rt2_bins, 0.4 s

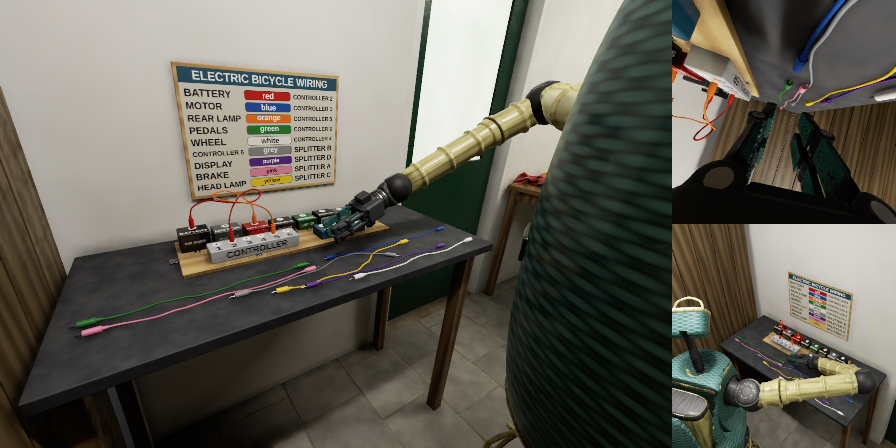R 633 -226 93, 34 86 -38, -94 35 -4, 30. Base. Camera 194 378 408, 54 -75 -37, -80 -59 3

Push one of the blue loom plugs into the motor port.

0 126 123 103 136 130 121 186 128 128 128
